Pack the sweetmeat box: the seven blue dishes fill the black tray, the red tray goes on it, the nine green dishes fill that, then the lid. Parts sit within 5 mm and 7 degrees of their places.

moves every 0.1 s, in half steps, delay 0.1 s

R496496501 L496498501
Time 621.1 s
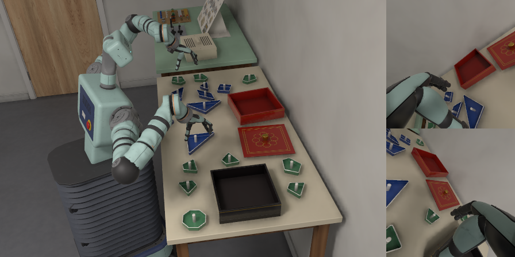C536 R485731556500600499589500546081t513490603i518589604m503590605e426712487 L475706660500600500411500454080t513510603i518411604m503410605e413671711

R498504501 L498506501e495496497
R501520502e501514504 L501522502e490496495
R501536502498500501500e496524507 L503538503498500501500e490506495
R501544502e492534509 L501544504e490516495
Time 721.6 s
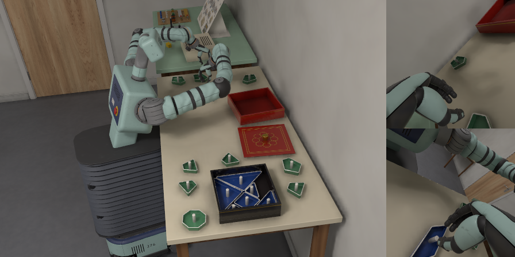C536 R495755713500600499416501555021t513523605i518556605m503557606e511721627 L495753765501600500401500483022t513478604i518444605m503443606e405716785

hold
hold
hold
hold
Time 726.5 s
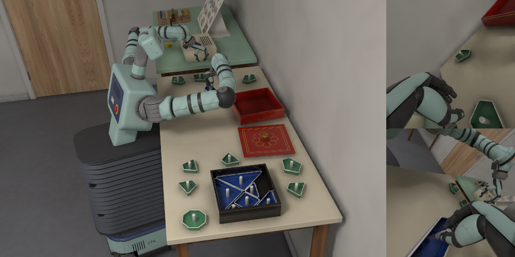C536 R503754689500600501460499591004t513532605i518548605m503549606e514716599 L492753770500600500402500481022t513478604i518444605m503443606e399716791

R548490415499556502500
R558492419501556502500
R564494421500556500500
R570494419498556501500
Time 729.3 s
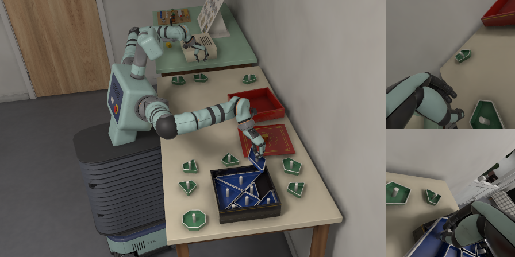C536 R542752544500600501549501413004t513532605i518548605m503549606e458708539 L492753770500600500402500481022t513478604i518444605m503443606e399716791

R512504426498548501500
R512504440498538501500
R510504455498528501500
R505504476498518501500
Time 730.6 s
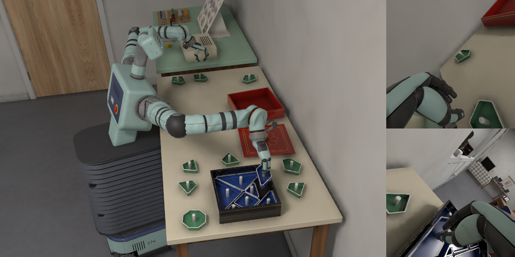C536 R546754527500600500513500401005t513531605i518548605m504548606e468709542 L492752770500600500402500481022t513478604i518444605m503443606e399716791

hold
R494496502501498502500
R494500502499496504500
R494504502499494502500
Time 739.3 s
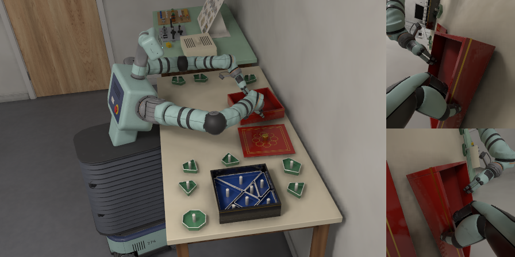C536 R562774646549587511480499598002t513532604i518547605m503548605e501724564 L551774700549587510479500598002t513469604i518454605m504454605e464748753

Li500513495
Rm501494497
L496494501
R494494502
L496494501
L496494499
hold
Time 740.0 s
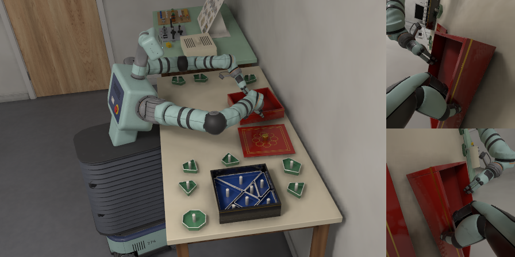C536 R562774647549587511480499598002t513533604i519547606m504547605e501723564 L551774700549587510479500598002t513469604i517455605m503454606e463748753

hold
R498482501498500501500 L496480501
R498464501 L496464501
R496446501 L496446501
R495434506499498498500 L493436504e506460498
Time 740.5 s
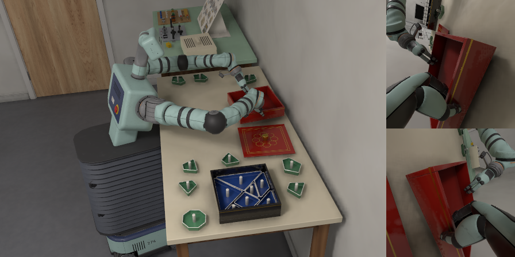C536 R562770646549587510480500598002t513533604i519547606m504547605e501722564 L551770700549587510479500598001t513469604i517455605m503455606e464746753

R493440519499494498500 L484440517500496500500
R490454536500490500500 L474454533500492500500
R488466553498486501500 L466466547500486500500
R488472566498484501500 L459472558500482500500
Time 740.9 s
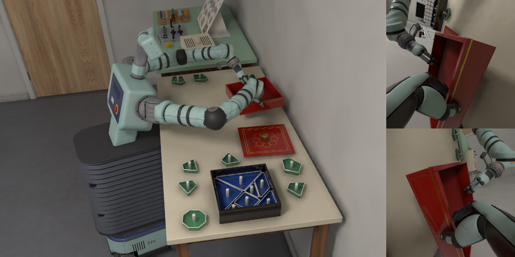C536 R561759650548587512476500597002t513532604i519547606m504547605e502719567 L548759704549587512476500597001t513469604i517455605m503455606e462738757

R486476573499482498500e533500557 L453478561500482500500
R484478573501482498500t501518493i497487494e532500559 L451480560500482500500
R484480573502482499500e531504562 L451480560500482500500
R484484573500480500500e527504565 L451484560501482502500
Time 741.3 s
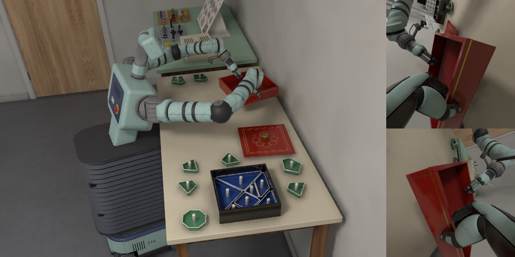C536 R559754666547587518463501593002t513532604i519546606m504547605e508719577 L539754717547586519463500593001t513469604i517455605m503455606e453736769

R484486575499480498500 L453486561501480502500
R484486573499482498500 L455486559500480500500
R484490567500484500500 L457492552498482501500
R486492558502486499500 L463494544500486500500
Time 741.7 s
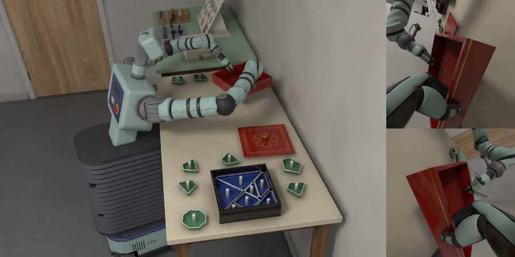C536 R556752681544587524451501587002t513532604i517546605m504547605e513719591 L530752729544586525452500588001t513469604i517455605m503455606e442733779

R490496545502490499500 L472496533501490502500
R492498529502492499500 L480496523501492502500
R494496514 L489496512
L495496504500498500500t501481493i500511495m501506497
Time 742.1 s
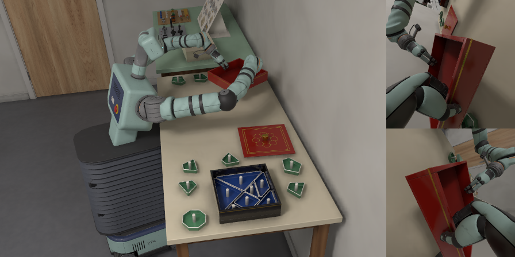C536 R554752693540587529442500581002t512532604i517546605m504547605e515721601 L522752738541586529443500582001t513469604i517455605m503455606e434732784

L498496499
R497496497
hold
hold
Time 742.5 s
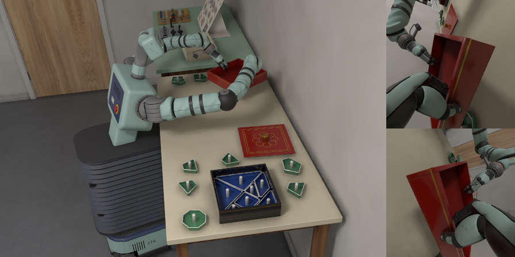C536 R554752694541587529442500581002t512532604i517546605m504547605e515721601 L522752739541587529442500582001t513469605i519455605m503455606e433732784

R497496497
R496496495 L499498496
hold
L498496499
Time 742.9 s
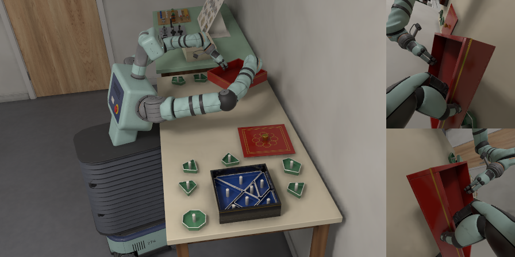C536 R554752694541587529442500581002t512532604i517546605m504547605e515721601 L522752739541587529442500582001t513469605i519455605m504455606e434732784

hold
hold
B499498499
B498493495
B495485490
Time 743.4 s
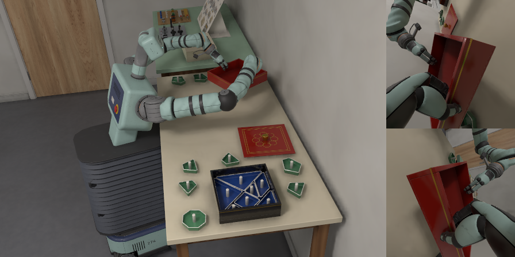C536 R554752693541587529442500581002t512532604i517546605m504547605e515721600 L522752738541587529442500582001t513469605i519455605m504455606e434732784

B492477484
B489469479
B487461474
B484455470
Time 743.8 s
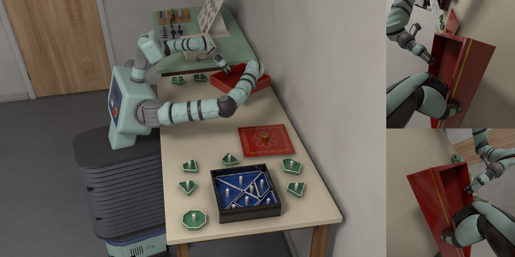C536 R556752676542587527446500584002t512532604i517546605m504547605e513721584 L526752722542587527446500584001t513469605i519455605m504455606e440732771

R499496496 B482450466
B480445462
B479441459
B478438458
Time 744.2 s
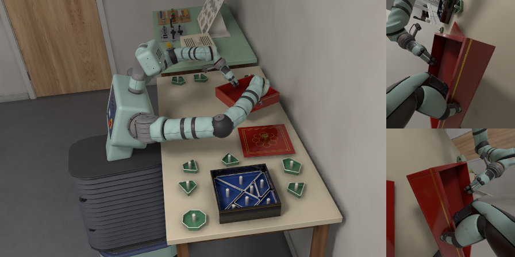C536 R558752635544587522455500589002t512532604i517546605m504547605e505721549 L533752684545587522455500589001t513469605i519455605m504454606e453732742

B477436457
B476435455
B476436455
B476437457
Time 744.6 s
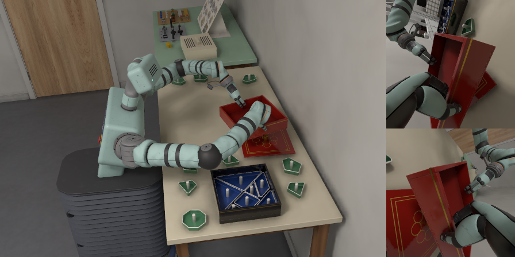C536 R554752582547587516467500594002t512532604i517546605m504547605e491721504 L536752634547587516468500595001t513469605i519455605m504454606e464732703

B477439458
B479442460
B481446463
B483451467
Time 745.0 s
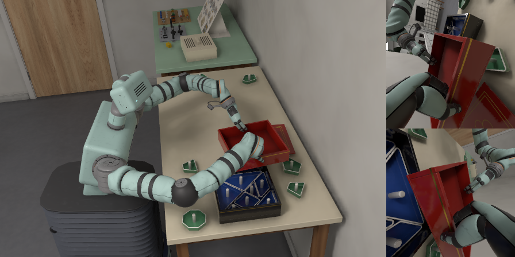C536 R543752532549587510480500598002t512532604i517546605m504547605e471721463 L532752586549586510480500598001t513469605i519455605m504454606e470732664

B485457470
B487463475
Lt502482492 B489470480
B492478485
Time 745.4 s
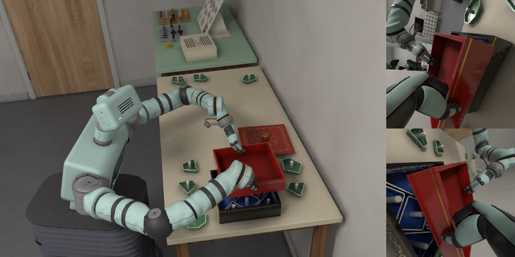C536 R532752497550587506489500599002t512532604i517546605m504547605e453721436 L526752552550586506489499599001t513469605i519455605m504454606e471732635

R497496505498500501500 B496487490
B498494496
hold
hold
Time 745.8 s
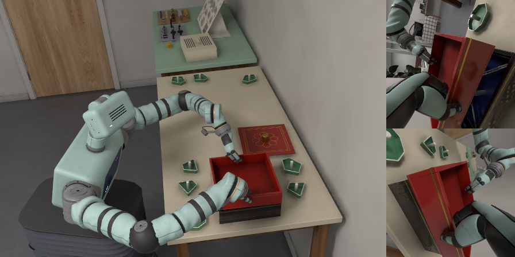C536 R527752485549587504492500600002t512532604i517546605m504547605e447721427 L523752540550586504493500600001t514469604i519455605m504454606e471732626

hold
hold
hold
hold
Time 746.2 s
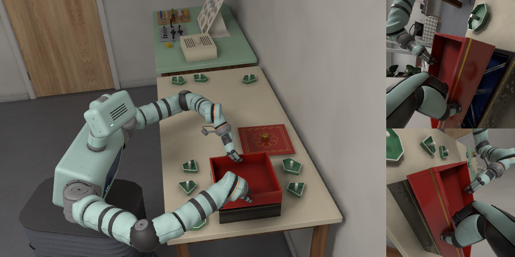C536 R527752486549587504492501600002t512532604i517546605m504547605e446721427 L523752541550587504493500600001t514469604i519455605m504454606e471732626

hold
R497494505 L497494505
R498492509 L498490507
R502492514500498500500 L500492513500498500500
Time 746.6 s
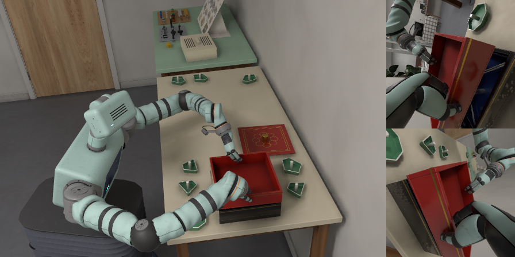C536 R527752486549587504492501600002t512532604i517546605m504547605e447721427 L523752541550587504492500600001t514469604i519455605m504454606e471732626

R503492518 L499494517
R503494518t501518492m500495498 L499496517500498500500
R502496514499498498500 L500496515
hold
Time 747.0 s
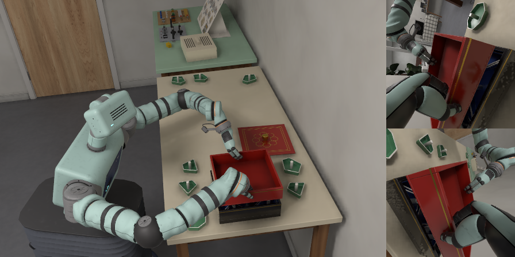C536 R529751490549587504491501600002t512532604i517546605m504547605e449721430 L524751545550587505491500600001t514469604i519455605m504454606e469732628

R496496501
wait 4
R496496499
L495494497
hold
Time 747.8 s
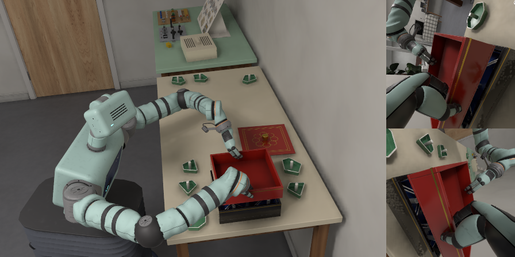C536 R529752491550587504490501599002t512532604i517546605m503547605e449721430 L524751545550587505491500600001t514469604i519455605m504454606e469732629

hold
hold
R496500499 L496502499
R494506500 L496508499
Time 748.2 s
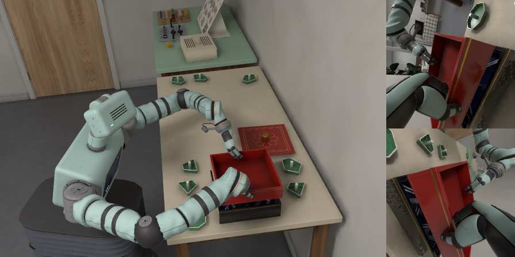C536 R529752490550587504490501599002t512532604i517546605m503547605e449721430 L524751545550587505491500600001t514469604i519455605m504455606e469731629

R494512500 L496512499499500498500
R494516500 L494516500
R494516502 L494516502
R496516501 L496516501
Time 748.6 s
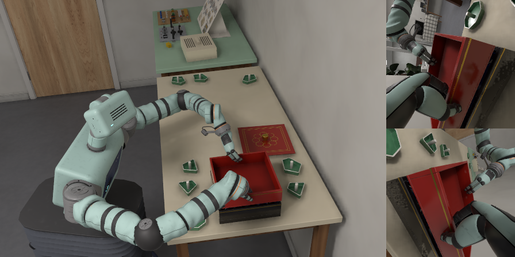C536 R528756490550587504490501600002t512532604i517546605m503547605e449723429 L523755545550586504491500600001t514469604i519455605m504454606e469733629

R496510501 L498512499
R496504499 L498506499
R496500499
hold
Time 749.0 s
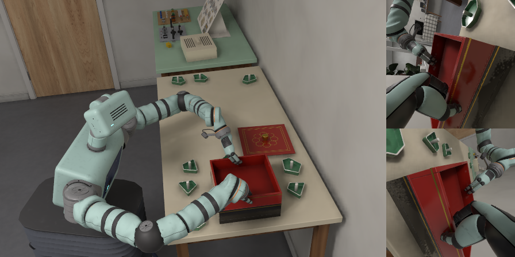C536 R528758490550587504490501599002t512532604i517546605m503547605e449725429 L523758545551586504491500600001t514469604i519455605m504455606e468735630

hold
R498498501t501514495i500490496m500497498 L498498501t501486495i498508497m500505498
Rt500505499i500497499m500499500 Lt500495499i499503499m500502499
R498496501t500499500i500501500m500501500 Lt500501500i500499500m500499500
Rt500499500i500501500m500501500 Lt500501500i501499500m500499500
Rt500499500i500502500m500502500 Lt500502500i501498500m500498500
Rt500498500i500502500m500503500 Lt500502500i501498500m500498500
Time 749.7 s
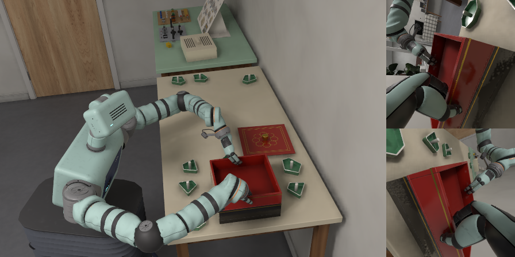C536 R528758490550587504490501600005t512530605i517548605m503548605e449725429 L523758545550586504491500600005t513471605i518453606m503453606e468735630

Rt500495500i500506500m500506500 Lt500505500i500493500m500493500
Rt501492500i500508500m500507500 Lt500507500i499491500m500491500
Rt501494500i501506500 Lt500505500
Lm500496499
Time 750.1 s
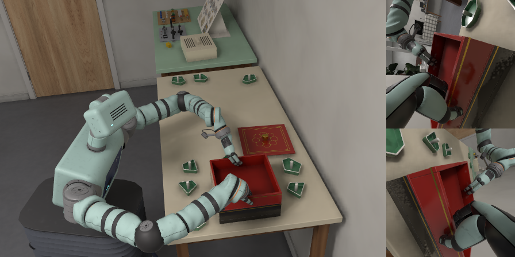C536 R528758491550587504490501599012t512527605i517551605m503552605e449725429 L523758545550586504491500600012t513474605i519449606m503449606e468735630

hold
Ri500501500
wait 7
R498494499 L498492499
R498486499 L498486499
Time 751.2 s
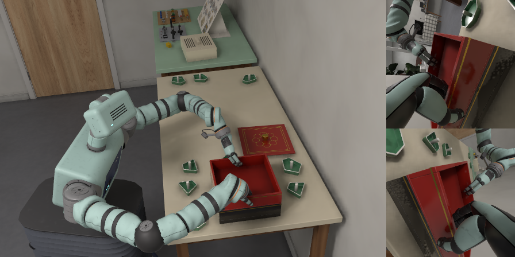C536 R528758491550587504490501599022t513522605i517557605m503556605e449725429 L523758545550586504491500600022t513478605i518443606m503443605e468735630

R496474501 L498474501
R494460502 L497460503500498500500
R487446500500504500500 L496452507499496504500
R477440498501508502500e491462496 L494450514498492509500
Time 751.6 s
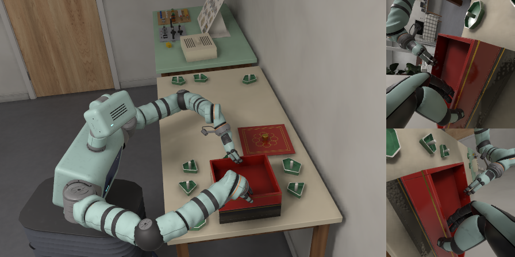C536 R528753491550587504490501600022t513522605i517557605m503556605e449722429 L523753545550586505490500600022t513478605i518443606m503443605e468733629

R465448495500516506500 L493464527498484515500
R462456490499526511500 L492480538497478520500
R479464485502538514500 L492490544496474522500
R496470480503546518500 L491498546495474524500
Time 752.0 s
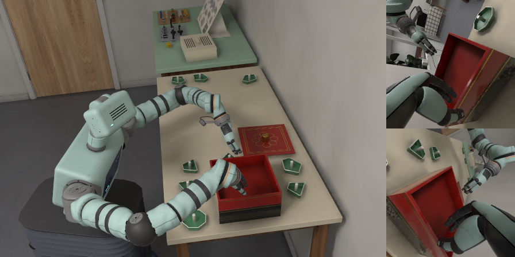C536 R522743489546589498503501600022t513522605i517557605m503556605e444713426 L522746551540591508480500598022t513478605i518443606m503443605e467727631

R500472479506550519500 L491516548493474525500
R493472477508552519500 L491534548492472523500
R475470478508552519500 L491546548490472522500
R456466479509552518500e466454491 L491552546490474522500
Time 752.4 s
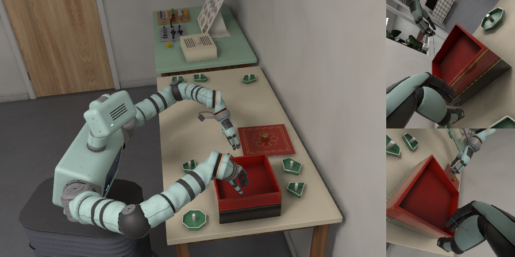C536 R521737484530595487539500592022t513522605i517557605m503556605e441705426 L519751562521597509460500591022t513478605i518443606m503443605e462725637

R444466479513552515500 L490554545489476520500
R439466478515552514500 L491550540490480517500
R439468478515552514500 L492542529492484515500
R439470478517552514500 L495532520495488510500
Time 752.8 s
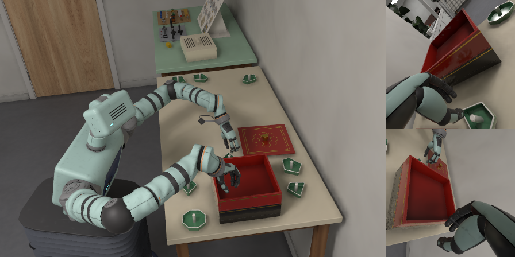C536 R509730479513598487572499569022t513522605i517557605m503556605e431695422 L517763571505600503444500583022t513478605i518443606m503443605e455728644

R444476481516546512500 L496516509
R453480482513540509500 L497502503500498500500
R463484486510530505500
R472490491507520504500
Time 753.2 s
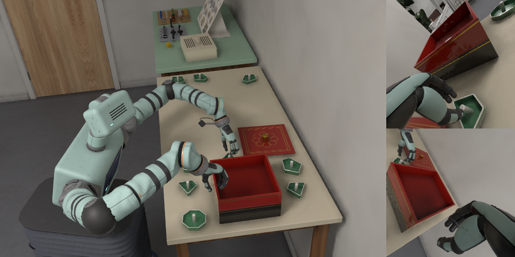C536 R497726475502600496592499539022t513522605i517557605m503556605e421690418 L516768574500600500439500579022t513478605i518443606m503443605e453729646

R486496496505510503500
R495496497
hold
hold
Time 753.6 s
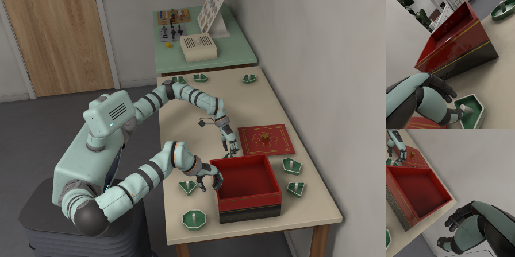C536 R494725474500600500595500530022t513522605i517557605m503556605e418690416 L517768574500600500439500579022t513478605i518443606m503443605e453729646

L498506499
L498518499
L498526501
L498526501t500497500i500504500m500502500
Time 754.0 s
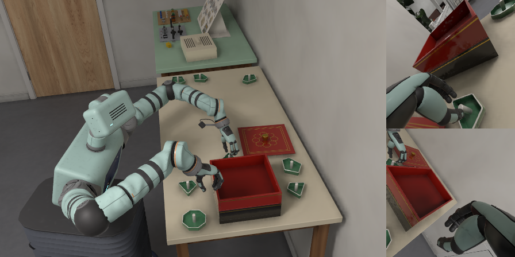C536 R494725474500600500595500531022t513522605i517557605m503556605e418690416 L517770574500600500439500579022t513478605i518443606m503443605e453730646

L498518499t500494500i500506500m500505500
L498512499i500506500
Lt500495500i500507500m500505500
Li500507500m500505500
